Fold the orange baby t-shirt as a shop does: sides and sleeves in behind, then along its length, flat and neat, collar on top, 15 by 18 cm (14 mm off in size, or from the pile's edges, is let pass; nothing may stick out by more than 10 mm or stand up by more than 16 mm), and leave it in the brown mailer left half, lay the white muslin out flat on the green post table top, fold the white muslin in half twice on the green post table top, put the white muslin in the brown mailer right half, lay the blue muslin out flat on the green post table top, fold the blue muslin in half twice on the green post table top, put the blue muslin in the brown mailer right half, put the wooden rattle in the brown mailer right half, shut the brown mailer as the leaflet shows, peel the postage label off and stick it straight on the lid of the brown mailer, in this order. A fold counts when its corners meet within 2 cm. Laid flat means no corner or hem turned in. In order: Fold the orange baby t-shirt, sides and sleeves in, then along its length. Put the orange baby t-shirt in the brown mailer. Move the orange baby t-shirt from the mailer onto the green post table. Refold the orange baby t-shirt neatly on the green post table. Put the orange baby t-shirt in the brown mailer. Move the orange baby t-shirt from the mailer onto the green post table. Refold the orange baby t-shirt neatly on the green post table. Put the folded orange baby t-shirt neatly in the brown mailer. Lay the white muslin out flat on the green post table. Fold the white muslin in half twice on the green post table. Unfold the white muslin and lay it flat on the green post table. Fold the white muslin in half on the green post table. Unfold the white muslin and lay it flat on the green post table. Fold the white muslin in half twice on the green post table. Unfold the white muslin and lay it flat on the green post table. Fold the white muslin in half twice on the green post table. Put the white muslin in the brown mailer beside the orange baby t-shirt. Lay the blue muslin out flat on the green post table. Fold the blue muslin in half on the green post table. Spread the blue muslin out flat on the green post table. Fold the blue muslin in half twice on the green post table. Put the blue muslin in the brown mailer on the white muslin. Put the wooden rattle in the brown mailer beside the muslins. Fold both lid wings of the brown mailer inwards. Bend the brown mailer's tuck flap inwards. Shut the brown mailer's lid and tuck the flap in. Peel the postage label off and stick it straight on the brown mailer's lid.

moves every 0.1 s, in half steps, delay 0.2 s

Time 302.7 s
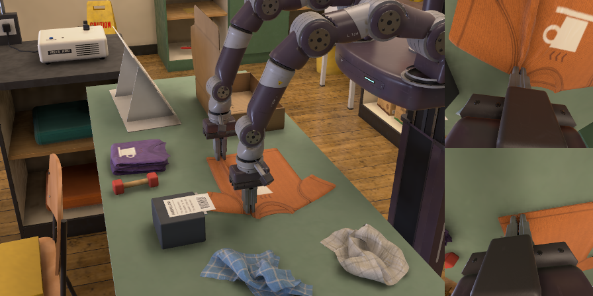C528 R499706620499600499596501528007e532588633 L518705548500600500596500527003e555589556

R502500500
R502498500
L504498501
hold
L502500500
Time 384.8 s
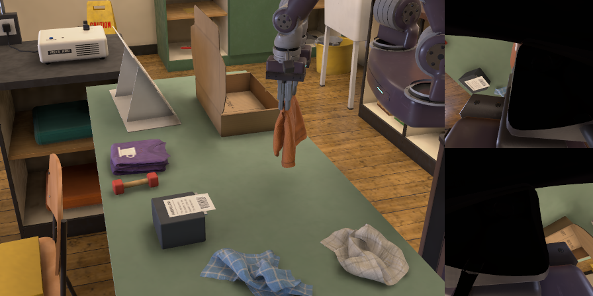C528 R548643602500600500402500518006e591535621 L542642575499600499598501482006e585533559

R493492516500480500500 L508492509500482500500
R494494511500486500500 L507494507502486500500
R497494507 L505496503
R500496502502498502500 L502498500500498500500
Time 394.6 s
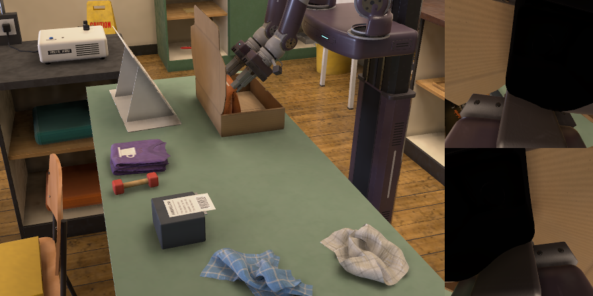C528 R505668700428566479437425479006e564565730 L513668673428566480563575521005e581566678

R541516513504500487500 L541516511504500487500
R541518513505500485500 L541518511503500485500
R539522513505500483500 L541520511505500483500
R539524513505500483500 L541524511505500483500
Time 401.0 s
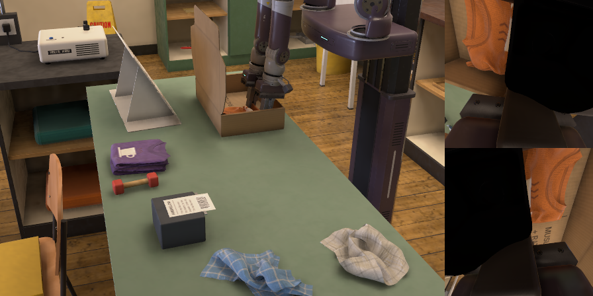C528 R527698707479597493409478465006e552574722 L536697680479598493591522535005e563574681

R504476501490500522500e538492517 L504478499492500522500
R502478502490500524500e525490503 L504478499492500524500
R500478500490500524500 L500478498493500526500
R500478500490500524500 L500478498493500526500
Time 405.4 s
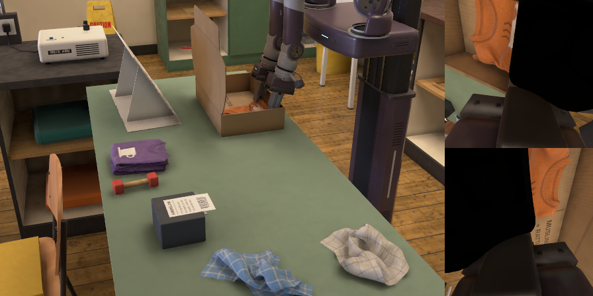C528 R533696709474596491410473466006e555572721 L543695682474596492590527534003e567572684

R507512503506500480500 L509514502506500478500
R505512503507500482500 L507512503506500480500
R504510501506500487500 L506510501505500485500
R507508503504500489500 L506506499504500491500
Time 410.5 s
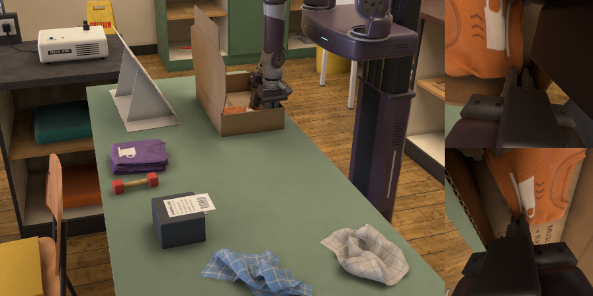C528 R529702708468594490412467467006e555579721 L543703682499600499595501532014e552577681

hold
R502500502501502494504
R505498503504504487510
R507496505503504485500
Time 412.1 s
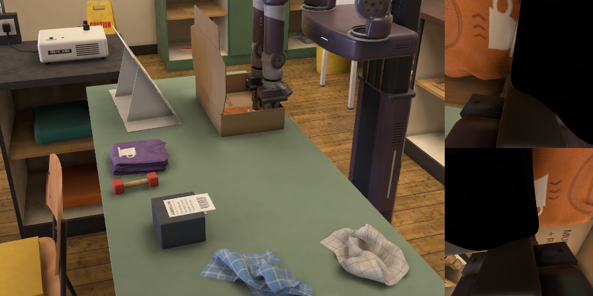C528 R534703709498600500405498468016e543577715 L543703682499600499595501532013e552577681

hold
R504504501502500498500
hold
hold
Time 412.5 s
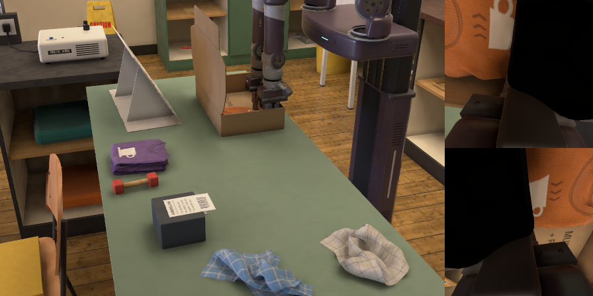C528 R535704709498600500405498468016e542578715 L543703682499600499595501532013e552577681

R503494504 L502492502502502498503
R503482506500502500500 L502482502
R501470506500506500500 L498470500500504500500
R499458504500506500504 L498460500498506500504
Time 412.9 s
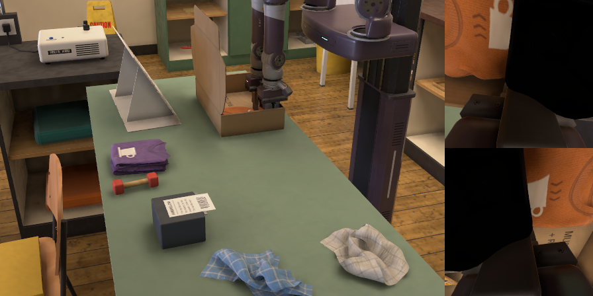C528 R535703710499600500405499468016e542576716 L543702682500600500595500532016e552576681

R498454509502504502500 L496456503498506502500
R493454516505504503506 L494456503496504503505
R488456525505502507500 L491456506493502503500
R486460533508500509504 L489460508489500506505
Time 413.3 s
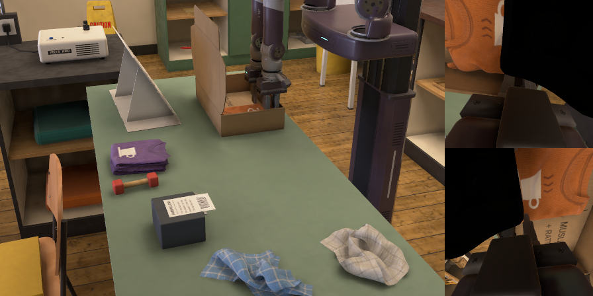C528 R534694711498600501404498472026e541566716 L542693682498600499596502528026e551566682

R483462538508500511500 L490464510487500507500
R481464540508500509513 L489466508489500504512
R480466536507500505500 L489470506492500501500
R481472530506500499500 L487474507496500499500
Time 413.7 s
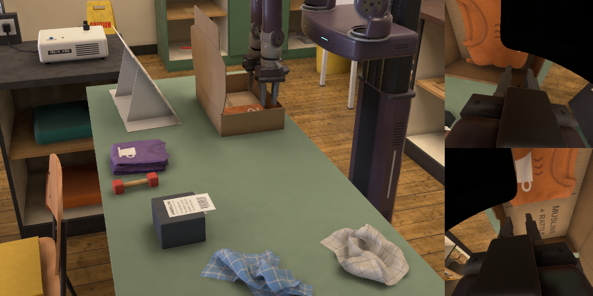C528 R530685718492599506404493472042e539557719 L539685684495599491596508527042e550558688

R480476526506502497512 L485476507497500496512
R476476525505502495500 L479476508
R474474525505500495515 L478474510499500496516
R475474521501500496500 L476472513503500495500
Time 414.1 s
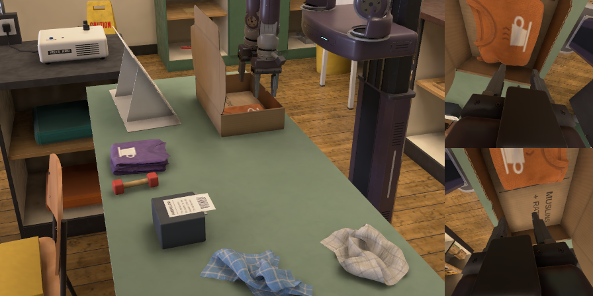C528 R525678725493599509404495473055e534551724 L536679685495599488596508527054e552554689

R476474513497500494516 L475472517507500495515
R475472507493500493500 L473474517509500496500
R476474502489500494508 L470474516512500500509
R478478500489498496500 L474478513512500500500
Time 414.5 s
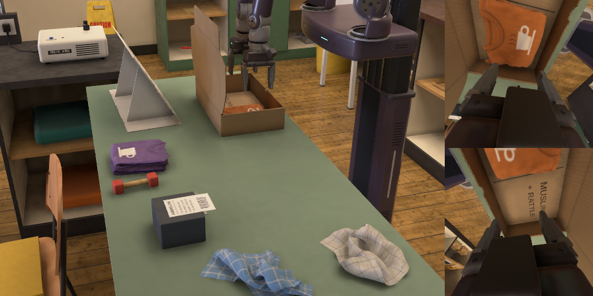C528 R519673729496600508404499473086e534547731 L530673689499600491596504528085e553550687

R484482499491498498500 L482482512510500498500
R492488500494500499500 L489488508508500500500
hold
L502498500500500500500
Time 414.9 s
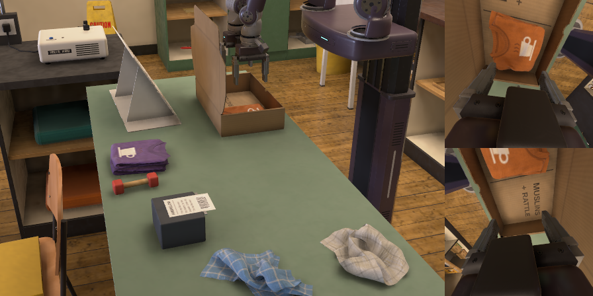C528 R514668729499600501404499472094e534544736 L524668691500600499596500528094e554549685

hold
hold
hold
hold
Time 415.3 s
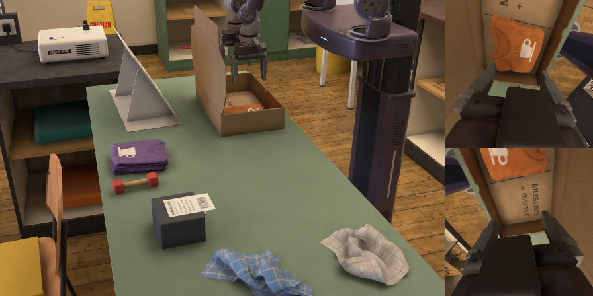C528 R514668729499600500404499473094e534544736 L524668692500600499596500528094e554549685

R504498497
hold
hold
R504498497 L504500497500494500500
L503502495500486500500
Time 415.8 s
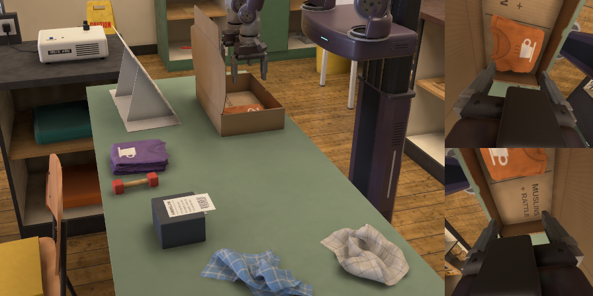C528 R514668729499600500404499472094e534544736 L524668692500600499596500528094e554549685

R503498495 L503502493500480500500
R503498493 L504502491500476502500
R503498493 L504502491500472502500
R505498493 L504502491500470500500
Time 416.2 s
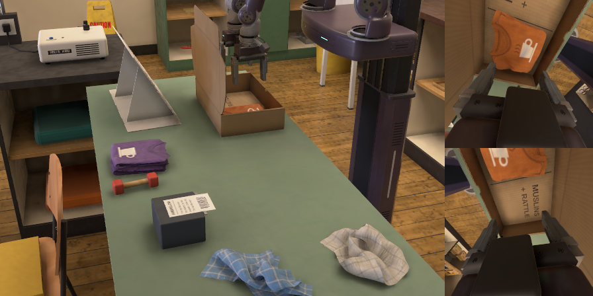C528 R514668728499600500404499473094e534544735 L524669690499600500591501541094e553549684

R505500493 L504504491500468500500
R505500493 L506504489500468500500
R503498493 L506504489500468500500
R503498493 L504504491500468500500
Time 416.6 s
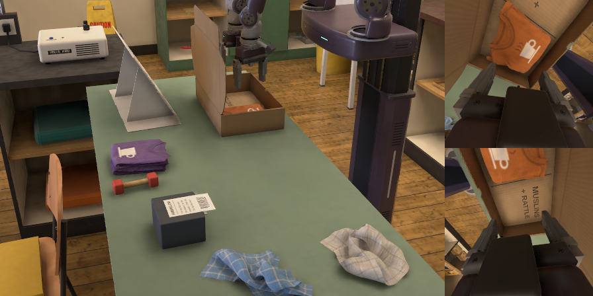C528 R515668726499600500404499472094e534544734 L525670688500600500578500562094e553549682

R505498493 L504504491500468500500
R505498493 L504504491500468500500
R503498493 L504502491500468500500
R502498491 L504502489498468500500
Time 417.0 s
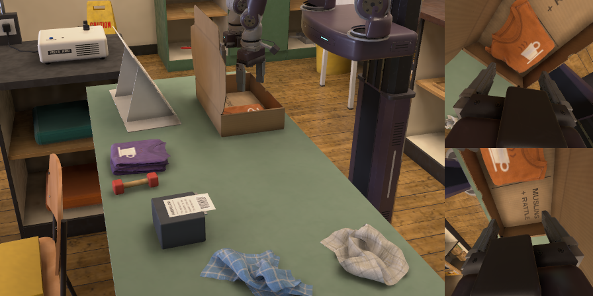C528 R515668725499600500404499473094e535544733 L526671686500600500560500580094e552550681

R504498491 L504504489498468500500
R505500493 L506504491500468502500
R505500495 L506504491500468502500
R505498493 L504504491500470500500
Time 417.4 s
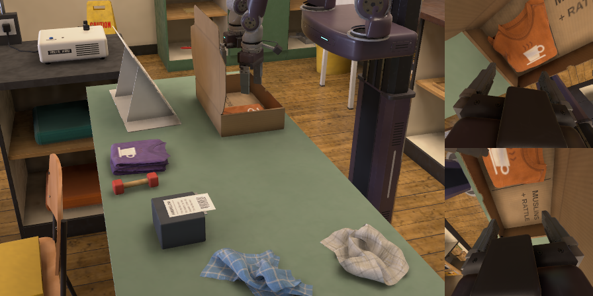C528 R515668723499600500404499472094e535544732 L526672684499600500538501592094e551551680

R505498493 L504504491500470500500
R503498493 L504504489500468500500
R503498493 L504502489500468500500
R505498493 L504502491500468500500
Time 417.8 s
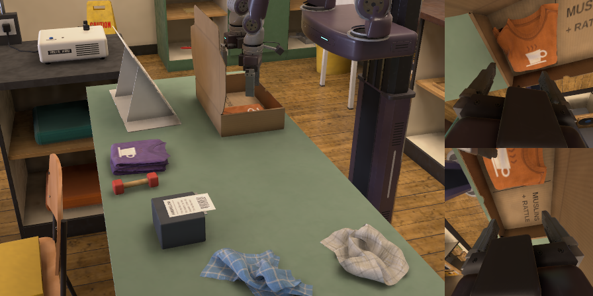C528 R516668722499600500404499473094e536545731 L527674682500600500515500599094e551551678

R505498493 L504504491500468500500
R503498493 L506504491500468500500
R503500493 L504504491500472500500
R503500495 L505502493500474500500
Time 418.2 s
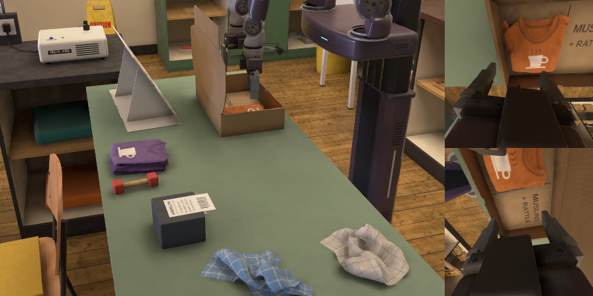C528 R516668720499600500404499472094e536545730 L527675680500600500489500599094e550552677

R503498495 L503502495498478500500
L503500495498486502500
L504500497500494502500
L502498500500498500500
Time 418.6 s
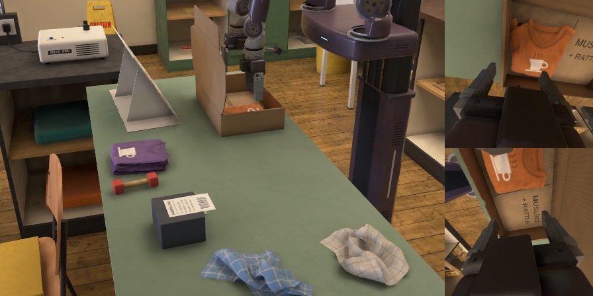C528 R516668719499600500404499473094e536545729 L528676678499600499473500596094e550552676

hold
hold
R509502492500500500495 L506494491500506500497
R515506485500500500487 L510486480500514500492
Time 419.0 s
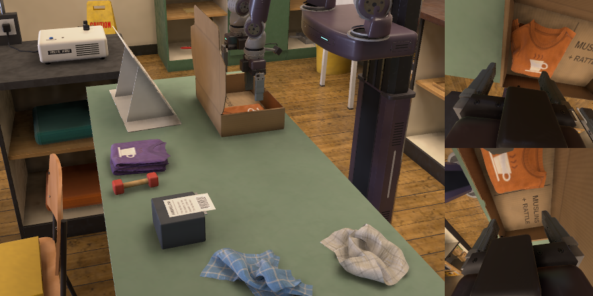C528 R516668719499600500404499472094e536545729 L528676678500600499472500596094e550552676

R522510477 L514480469500520500500
R527514472500500500488 L519476462500524500494
R531516468 L520470455500528500500
R534518465500500500489 L521468451500530500494
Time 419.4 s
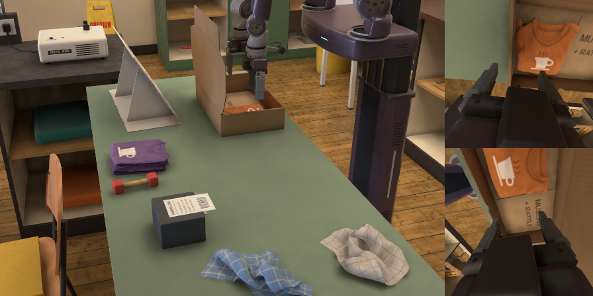C528 R520671714499600500404499472069e537547725 L530672672499600500486500599080e552548671

R534520467 L521468451500532498500
R531518470498500500492 L522468455500532498495
R526516475 L521470461500532500500
R523516479500500500497 L518470466500532500496
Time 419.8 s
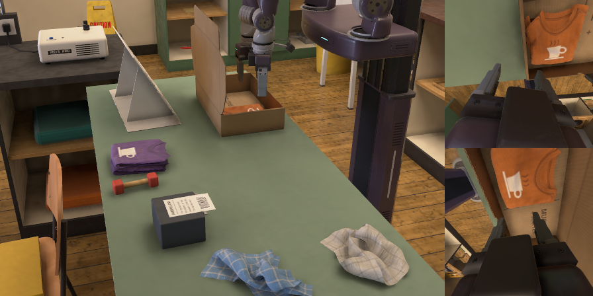C528 R527675707499600500404499473050e540550717 L535665661500600500511500599069e557542663

R519514484 L519470470498532498500
R518512486498500500497 L521472474498532498497
R516512487 L522472476500532500500
R516510487 L520472478500532500496
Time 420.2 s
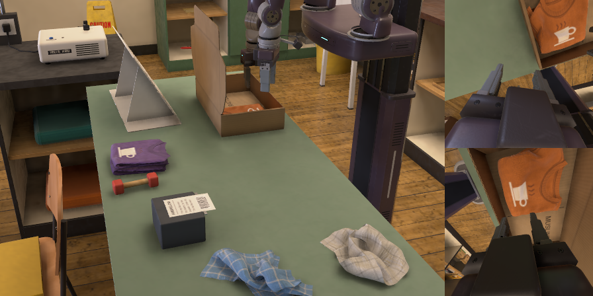C528 R531679702499600500404499473044e542553712 L539659654500600500535500594062e563536659

R514510487 L523472479500532500500
R512510490500500500495 L521474480500532500497
R513510492 L519474482498532498500
R511512494500500500497 L517476484498532498496
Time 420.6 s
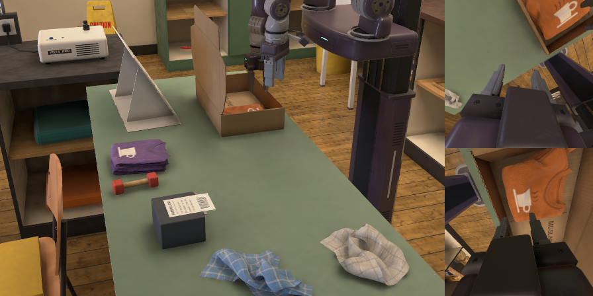C528 R534681699499600500404499473039e543555709 L543653649499600501558500582055e570532656

R509514496 L514478487500532500500
R507518497 L512480490500532500497
R504522497 L508482490500532500500
R502528500 L504484491500530500496
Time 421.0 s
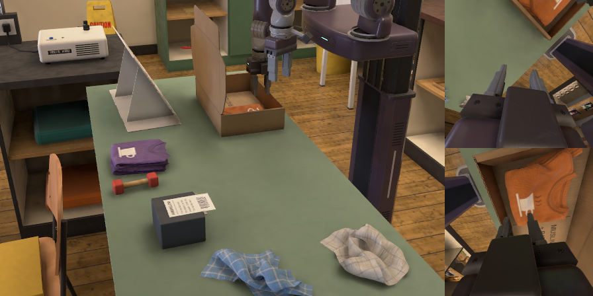C528 R536685698500600500404500473036e543559706 L546648645499600500576501565048e575528655

R502536500 L503486493498530500500
R502544502500500502500 L503488495498532500500
R503546504 L504488497500530498500
R502542502 L504490497500526498496
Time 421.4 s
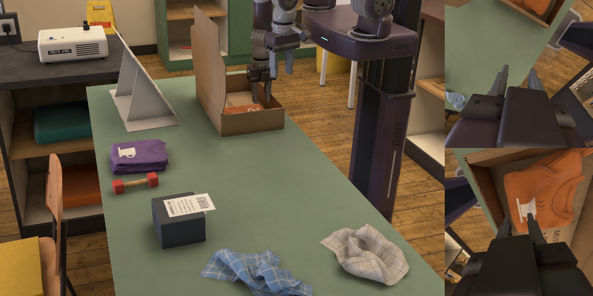C528 R536693697500600500404500473036e541567703 L547645643499600500590501544044e578526654

R502532502 L504492497500520500500
R502522502 L504494497500514500500
R502510500e526516528 L502496500500508500500
R500502502500500500497
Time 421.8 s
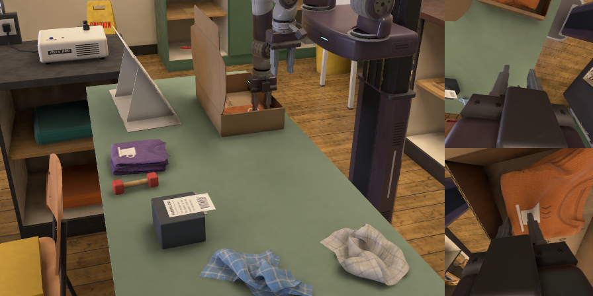C528 R536701697499600500404499473036e540574701 L547643642500600500596500529040e579526654

R500500502500500500496e526506530
Re526504530 L503498504
R502498502498500500503
Re528504529
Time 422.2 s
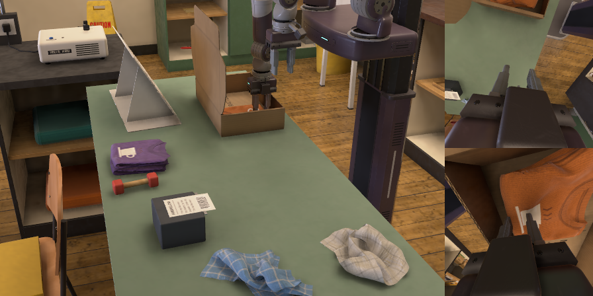C528 R536702697499600501404500473032e540575701 L547643642500600500596500528040e579526654

Re528504529
Re528504529 L500498502
Re528504529
Re528504529
Re528504529
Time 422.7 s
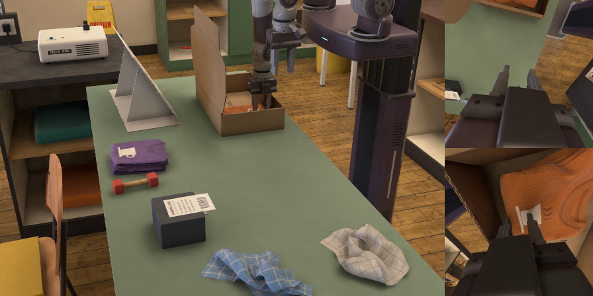C528 R536702697499600500404499473035e540575701 L547643642500600500596500528040e579526654

Re528504529 L503498504
Re528504529
Re528504529
Re528504529
Re528504529
Re528504529
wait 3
R500500502
R500502502
R502504502
hold
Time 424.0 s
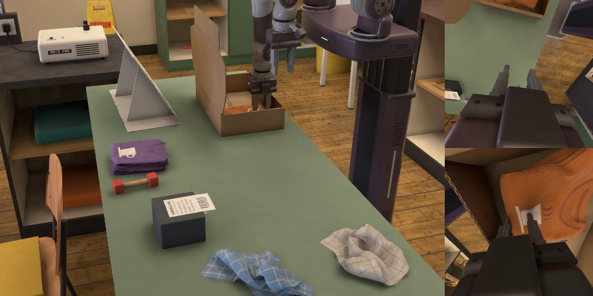C528 R536702697499600500404499473035e539575701 L547643642500600500596500528040e580526654

R500502500
R500502502
R500502502
R502502502
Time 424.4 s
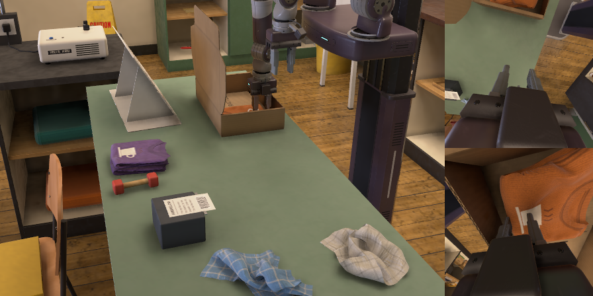C528 R536703697499600500404499473035e539576701 L547643642500600500596500528040e580526654

R502502502
R500502502
R500502502
R500502502500500500496
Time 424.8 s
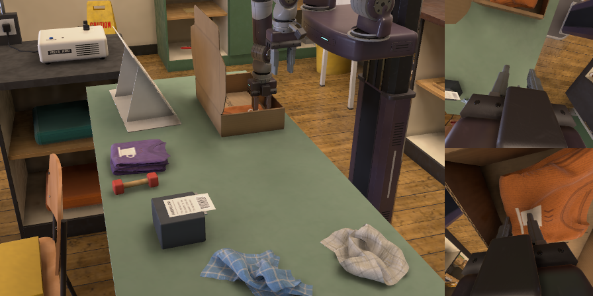C528 R536703697499600500404499473035e539577701 L547643642500600500596500528040e580526654

hold
R500502502
hold
R502502502500500500496
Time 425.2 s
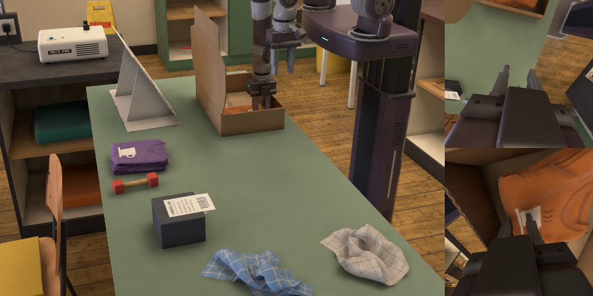C528 R536704697499600500404499473031e539577701 L547643642500600500596500528040e579526654

hold
R500500502
R500502502
R500502502500500500496
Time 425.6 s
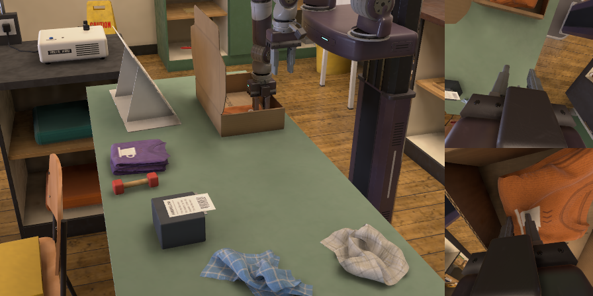C528 R536704697499600500404499473027e539577701 L547643642500600500596500528040e579526654

hold
hold
R502502502
R502504502500500500496
R500502502
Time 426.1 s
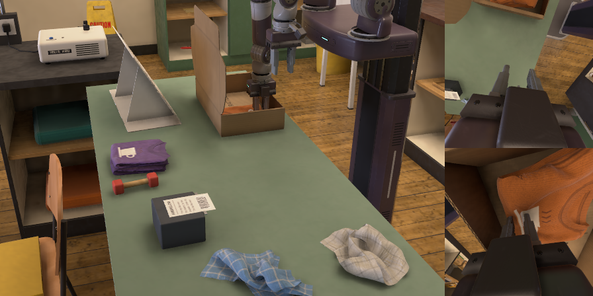C528 R535704697499600500404499473023e539577701 L547643642500600500596500528040e579526654

hold
hold
R500504502502500500495
hold
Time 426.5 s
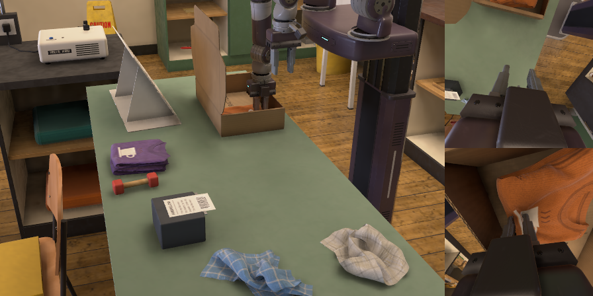C528 R535704697499600500404499473019e539577701 L547643642500600500596500528040e579526654

R502502502
hold
R500502502500500500496
hold
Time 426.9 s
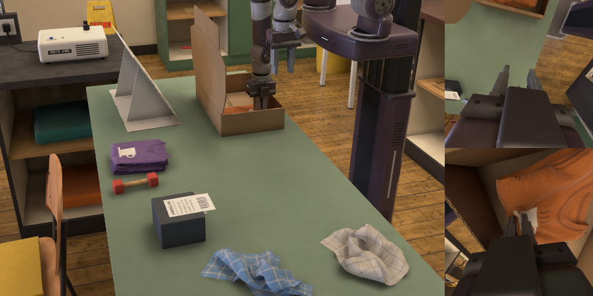C528 R535704697499600500404499473015e539577701 L547643642500600500596500528040e579526654

hold
hold
R500504502500498500497
hold
R500502502
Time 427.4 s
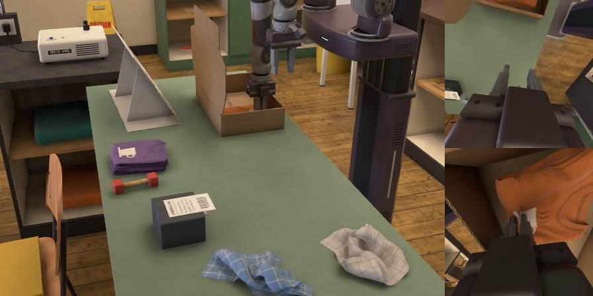C528 R535704697499600500404499472008e539577701 L547643642500600500596500528040e579526654

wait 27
R500504502
hold
R500502502
hold
hold
hold
hold
hold
hold
hold
hold
hold
hold
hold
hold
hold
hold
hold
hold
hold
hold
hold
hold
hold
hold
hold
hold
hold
R498502502
R498500502
R500500502
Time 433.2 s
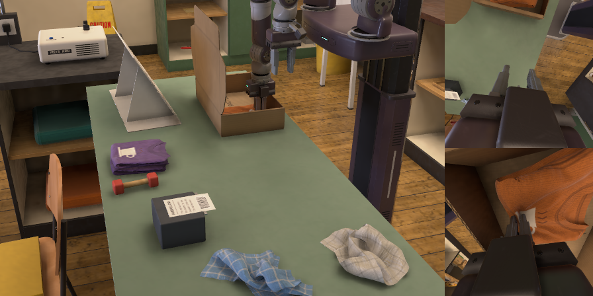C528 R535704697499600500404499472008e539577701 L547643642500600500596500528040e579526654

R500500502
R500498502
hold
R502498502500502500495
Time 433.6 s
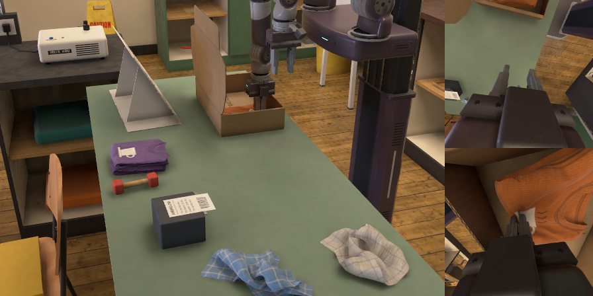C528 R534704697499600500404499472008e539577701 L547643642500600500596500528040e579526654

hold
hold
hold
hold
hold
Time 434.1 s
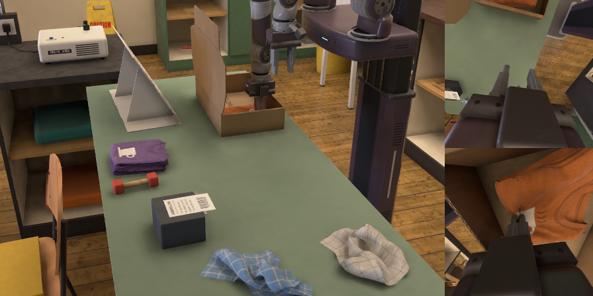C528 R535703697499600500404499473005e539577701 L547643642500600500596500528040e579526654

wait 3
Re508502509
Re508504511
Re508504513
Re508504511
R500500500e510504512 Le498500500
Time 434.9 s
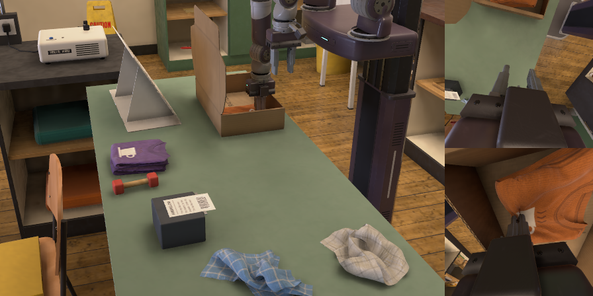C528 R535703697499600500404499473005e539577701 L547643642500600500596500528040e580526654

R498492500495498497500e514498532 Le500500498
R499480504492500491500e514490552 Le500500498
R499466506490500490500
R499454506492500491500
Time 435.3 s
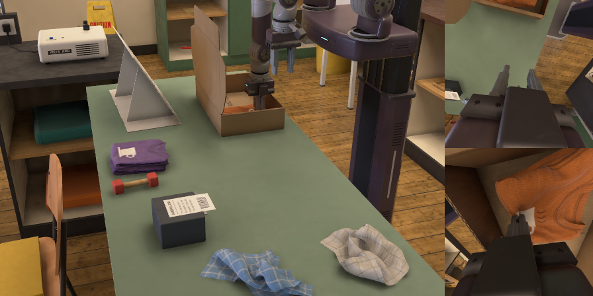C528 R534701697502600498404501473004e542576708 L547643642500600500596500528040e579526654

R496446509497500494500
R493440507497500496500
R489438504
R482440501
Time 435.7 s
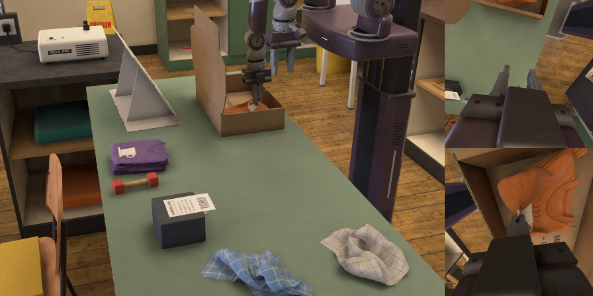C528 R532690698505600492404503472004e543566715 L547643642500600500596500528040e579526654

R476440501
R471440499502500500500
R471440499502500502500
R476440501502500502500
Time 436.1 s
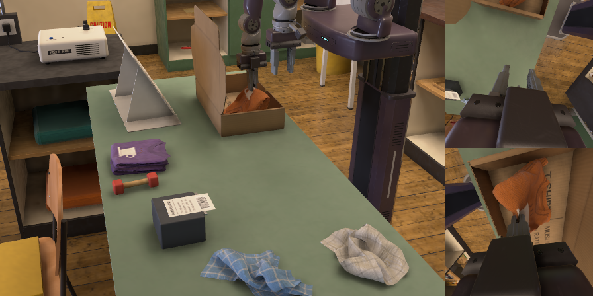C528 R527676697506600492404503472004e543554718 L547643642500600500596500528040e579526654

R486440501502500502500
R494438501505500503500
R503436504
R509436504504500501500
